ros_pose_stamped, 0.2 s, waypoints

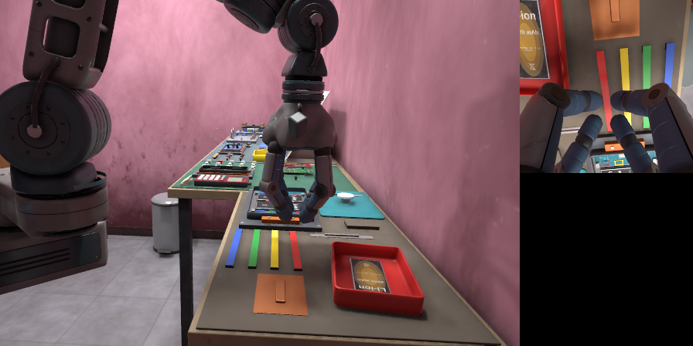R 358 -338 73, 0 0 -100, 8 100 0, 21, tips 0 -20 157, 20 0 157, 0 20 157, -20 0 157. Base. Camera -26 -689 240, 64 74 -21, 76 -65 3
pose: {position: {x: 0.3583, y: -0.3375, z: 0.0734}, orientation: {x: 0.041, y: 0.999, z: 0.002, w: 0.000}}
gripper: {position: 0.0207}
thumb: {thumb_x: 0.0000, thumb_y: -0.0199, thumb_z: 0.1571}
index: {index_x: 0.0197, index_y: 0.0000, index_z: 0.1573}
middle: {middle_x: 0.0000, middle_y: 0.0198, middle_z: 0.1572}
ring: {ring_x: -0.0199, ring_y: 0.0000, ring_z: 0.1573}
base: {forward: 0.0000, left: 0.0000, turn_left: 0.000}

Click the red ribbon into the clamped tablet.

pose: {position: {x: 0.3482, y: -0.3496, z: 0.0627}, orientation: {x: -0.007, y: 1.000, z: 0.002, w: 0.000}}
gripper: {position: 0.0216}
thumb: {thumb_x: 0.0000, thumb_y: -0.0202, thumb_z: 0.1572}
index: {index_x: 0.0201, index_y: 0.0000, index_z: 0.1576}
middle: {middle_x: 0.0000, middle_y: 0.0204, middle_z: 0.1576}
ring: {ring_x: -0.0209, ring_y: 0.0000, ring_z: 0.1577}
